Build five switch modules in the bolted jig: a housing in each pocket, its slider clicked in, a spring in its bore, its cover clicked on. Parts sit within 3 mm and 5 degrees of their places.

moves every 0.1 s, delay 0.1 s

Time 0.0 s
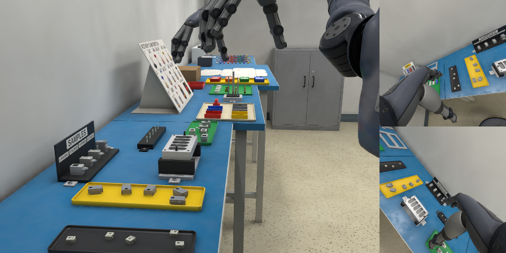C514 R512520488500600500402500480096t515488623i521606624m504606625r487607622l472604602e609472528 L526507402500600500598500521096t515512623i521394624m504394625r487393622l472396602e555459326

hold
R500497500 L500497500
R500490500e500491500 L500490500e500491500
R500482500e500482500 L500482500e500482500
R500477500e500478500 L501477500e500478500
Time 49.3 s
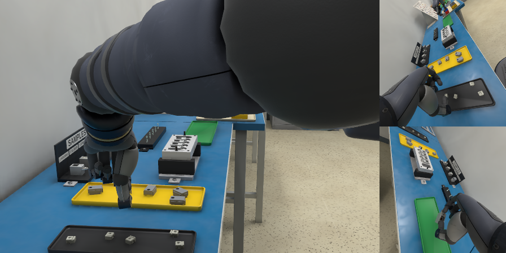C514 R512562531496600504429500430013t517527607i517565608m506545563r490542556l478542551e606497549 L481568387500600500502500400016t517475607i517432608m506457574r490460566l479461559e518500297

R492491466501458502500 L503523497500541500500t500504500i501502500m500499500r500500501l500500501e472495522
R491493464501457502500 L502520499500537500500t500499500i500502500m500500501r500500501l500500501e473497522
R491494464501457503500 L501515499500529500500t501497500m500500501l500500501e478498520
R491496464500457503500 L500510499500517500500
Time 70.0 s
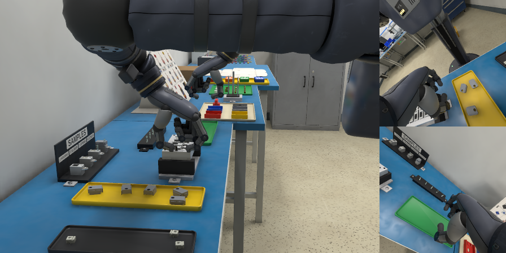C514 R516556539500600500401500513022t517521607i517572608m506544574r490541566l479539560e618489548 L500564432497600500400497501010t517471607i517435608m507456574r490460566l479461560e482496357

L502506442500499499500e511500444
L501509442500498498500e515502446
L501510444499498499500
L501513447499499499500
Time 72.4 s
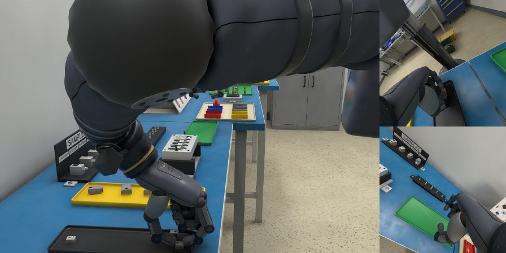C514 R516556539500600500401500513022t517521607i517572608m506544574r490541566l479539560e617488548 L500582383500600500400500496002t517467607i518443609m507456574r490460566l479461560e497503317

Lm500500497r500500497l501500498
Lt501495498i501505498l501500497
L500496500t500495498m500500497r500500497
L500492500i501507498m500500497r500500497l500500497
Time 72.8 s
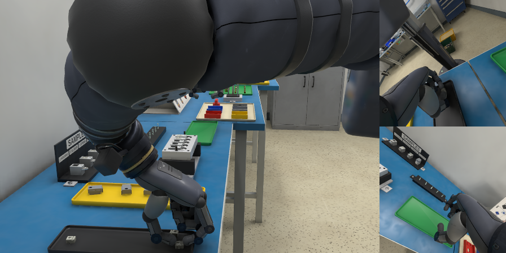C514 R516556539500600500401500513022t517521607i517572608m506544574r490541566l479539560e617488548 L500582383500600500400500496002t518466606i519443608m507456571r490460563l479461557e497502317

L500488500t500493497i501507497m500500497r500500497
L500484501500498500500t500492496i501508496m500500497r500500497l500499498
L500480506500488500500t500491496i501509495m500500497r500499497l501499498
L500478513500475500500e508493489
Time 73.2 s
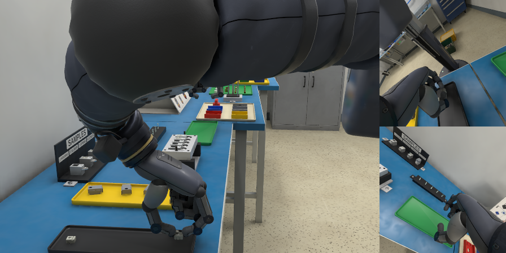C514 R516556539500600500401500513022t517521607i517572608m506544574r490541566l479539560e617488548 L500576383499600500400499492002t517466607i518443609m507456568r490460560l479460554e499501315

L499477526500464500500i502509495m500500497r500499498l500499498e508493489
L499478538500456500500e506494495
L498481548500452500500e500493501
L498485552501453500500m500499498r499499499l500499499
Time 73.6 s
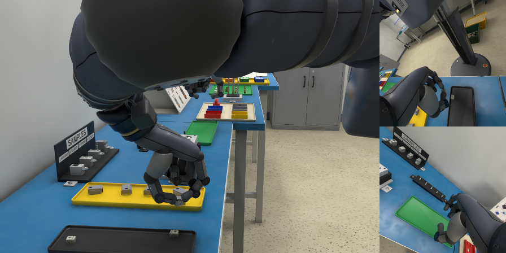C514 R516556539500600500401500513022t517521607i517572608m506544574r490541566l479539560e618488548 L500566396499600499421499439002t517466607i519443609m507456564r490459558l479459552e501498313

L498489548501459500500
L498493541501465500500e489490516
L499495537501468500500r500499499l500500499e487484520
L499497535501470501500e486487523
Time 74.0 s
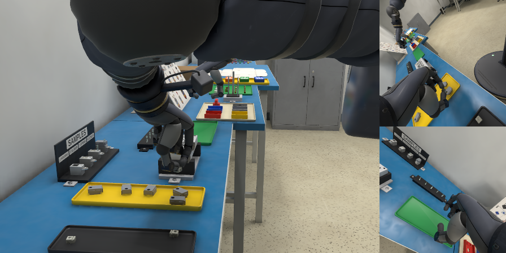C514 R516556539500600500401500513022t517521607i517572608m506544574r490541566l479539560e618488548 L499562416500600499468499405002t517466607i519443609m507455563r490458557l478458552e496493319

L499498533501472501500e486498523
L499498533501473501500e485505525
L499498534500472501500
L499499536500469500500
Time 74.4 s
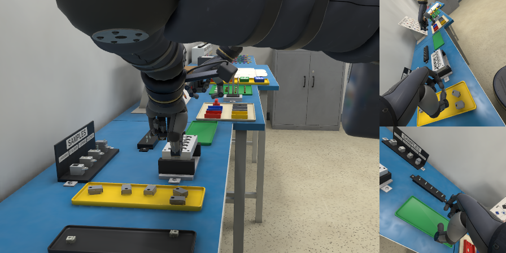C514 R516556539500600500401500513022t517521607i517572608m506544574r490541566l479539560e618489548 L498561430500600499510499401002t517466607i519443609m507455563r490458556l478458551e489493332

L499499538501467500500
L498500542501464500500
L497500548500458501500
L498500551500453501500e493507589
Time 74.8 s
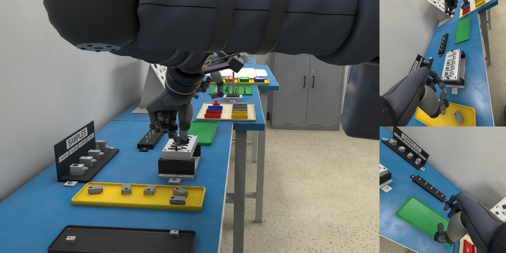C514 R516556539500600500401500513022t517521607i517572608m506544574r490541566l479539560e618489548 L497561448501600500558499419002t517466607i519443609m507455563r490458556l478458551e481497358

L499500547500451501500e503505588
L499503538500455501500e511507577
L500507527500463501500
L500511516500474500500
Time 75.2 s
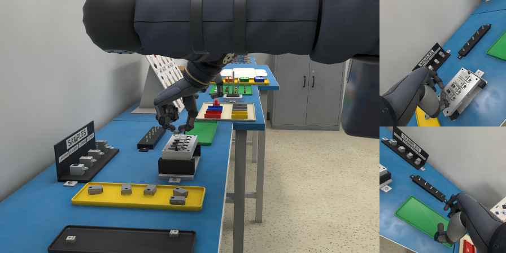C514 R516556540500600500401500513022t517521607i517572608m506544574r490541566l479539560e618488548 L497561467500600500596500473002t517466607i519443609m507455563r490458556l478458551e485500391

L499511508500488500500
L499509502500497500500
L500505500
Lt502491496r500499499
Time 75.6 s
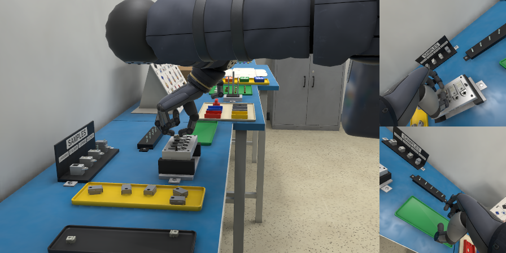C514 R516556539500600500401500513022t517521607i517572608m506544574r490541566l479539560e618488548 L496566470500600500600500490002t517466607i519443609m507455563r490458556l478458551e487504396

hold
hold
L500500499502497500500
L500501498503495500500
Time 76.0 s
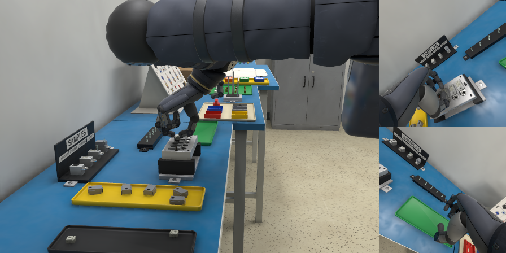C514 R516556539500600500401500513022t517521607i517572608m506544574r490541566l479539560e618488548 L496566470500600500600500490002t518467607i519444609m507455563r490457556l478458551e487504396

L500503498502497500500
L500504499501499500500
L500504499
L500504500
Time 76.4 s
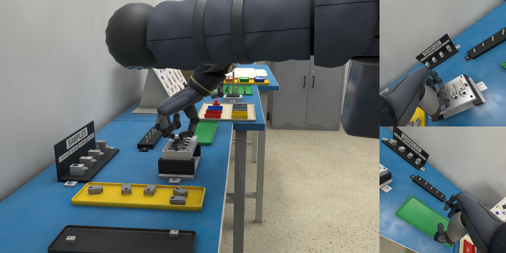C514 R516556539500600500401500513022t517521607i517572608m506544574r490541566l479539560e618488548 L496567470500600503600500495002t518467607i519444609m507455563r490457556l478458551e486506395

L500502500
hold
hold
Lt501493496i501507496
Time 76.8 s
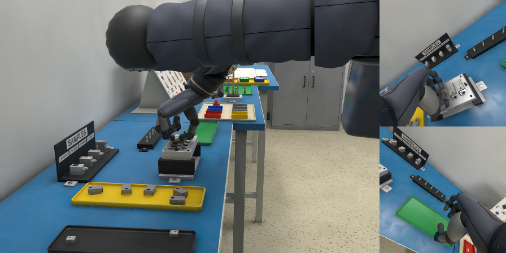C514 R516556539500600500401500513022t517521607i517572608m506544574r490541566l479539560e618488548 L496568470500600503600500495002t518467607i519444609m507455563r490457556l478458551e487506395

L500500500500499500500t500498499i500502499
Lt500501500i500499500
L500500500500500500500t500502500i500498500
L500500500500501500500t500504500i500496500
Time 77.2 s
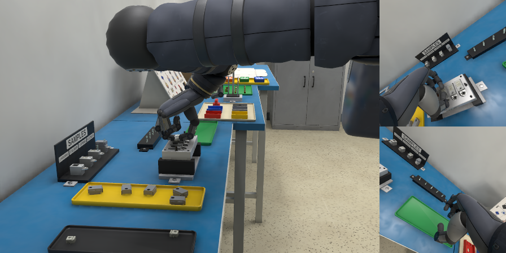C514 R516556539500600500401500513022t517521607i517572608m506544574r490541566l479539560e618488548 L496568470500600503600500495003t518467607i519443608m507455563r490457556l478458551e487506395

Lt500507501i499491500m500501503r500501502l500501501
L500497499t500505500m500501507r500503503l501503503
L500493499t500502499i499495499m500502507r500502506l501502505
L500487500t500499499m500501507r500501504
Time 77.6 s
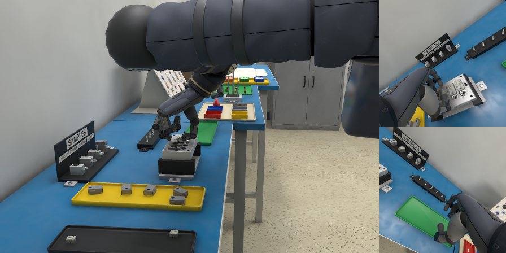C514 R516556539500600500401500513022t517521607i517572608m506544574r490541566l479539560e618488548 L496566470500600503600500495013t518473607i518435608m507457569r490459559l479461553e486505395

L499485498500502500500t500498499m499500505r500500503
L494491488500512500500r500499504l500499503e492487478
L489499477500525500500m500499502
L484502465500537500500r500500502l500500503
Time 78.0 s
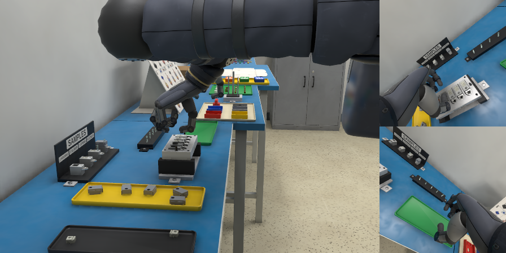C514 R517556540500600500401500513022t517521607i517572608m506544574r490541566l479539560e618488548 L494563465500600503597500476011t518472606i518434608m506457573r490459564l478460557e483501385

L481502458500544500500r500500502
Re500500500 L480501456500544500500r500501501e500489413
L481500457499542500500r500501501e509483423
L483499462499537500500r500501501e513482436
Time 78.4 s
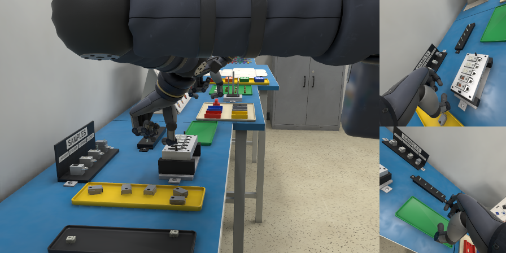C514 R516556539500600500401500513022t517521607i517572608m506544574r490541566l479539560e618488548 L486563446502600501563500422011t518471606i518434608m507456574r490459565l478461559e483496350

L486500469500530500500e513486454
L487501473500526500500e512491468
L487501474500525500500
L488500474500525500500
